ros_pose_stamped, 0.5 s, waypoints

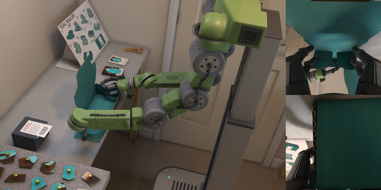R 560 -87 56, 92 6 -39, -6 100 1, 5, tips 18 -19 147, 18 1 143, -18 -3 137, -18 -15 146. L 519 142 29, 3 -75 -66, 100 5 0, 100, tips 18 57 147, 18 -59 146, -18 -56 147, -18 56 147. Base. Camera 63 1290 1135, 16 -78 -61, -96 -26 7
right_pose: {position: {x: 0.5600, y: -0.0867, z: 0.0563}, orientation: {x: -0.021, y: 0.832, z: 0.020, w: 0.554}}
right_gripper: {position: 0.0047}
right_thumb: {thumb_x: 0.0185, thumb_y: -0.0193, thumb_z: 0.1465}
right_index: {index_x: 0.0184, index_y: 0.0014, index_z: 0.1434}
right_middle: {middle_x: -0.0184, middle_y: -0.0032, middle_z: 0.1372}
right_ring: {ring_x: -0.0184, ring_y: -0.0149, ring_z: 0.1460}
left_pose: {position: {x: 0.5192, y: 0.1418, z: 0.0287}, orientation: {x: 0.630, y: 0.660, z: -0.284, w: 0.296}}
left_gripper: {position: 0.1003}
left_thumb: {thumb_x: 0.0181, thumb_y: 0.0568, thumb_z: 0.1466}
left_index: {index_x: 0.0184, index_y: -0.0595, index_z: 0.1456}
left_middle: {middle_x: -0.0184, middle_y: -0.0560, middle_z: 0.1469}
left_ring: {ring_x: -0.0184, ring_y: 0.0562, ring_z: 0.1469}
base: {forward: 0.0000, left: 0.0000, turn_left: 0.000}

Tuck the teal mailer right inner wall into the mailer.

right_pose: {position: {x: 0.5548, y: -0.0886, z: 0.0274}, orientation: {x: -0.019, y: 0.847, z: 0.022, w: 0.531}}
right_gripper: {position: 0.0000}
right_thumb: {thumb_x: 0.0185, thumb_y: -0.0072, thumb_z: 0.1420}
right_index: {index_x: 0.0184, index_y: -0.0069, index_z: 0.1392}
right_middle: {middle_x: -0.0184, middle_y: -0.0033, middle_z: 0.1403}
right_ring: {ring_x: -0.0184, ring_y: -0.0001, ring_z: 0.1402}
left_pose: {position: {x: 0.5217, y: 0.1146, z: 0.0190}, orientation: {x: 0.618, y: 0.652, z: -0.303, w: 0.317}}
left_gripper: {position: 0.1149}
left_thumb: {thumb_x: 0.0194, thumb_y: 0.0658, thumb_z: 0.1463}
left_index: {index_x: 0.0184, index_y: -0.0645, index_z: 0.1471}
left_middle: {middle_x: -0.0184, middle_y: -0.0669, middle_z: 0.1463}
left_ring: {ring_x: -0.0184, ring_y: 0.0667, ring_z: 0.1462}
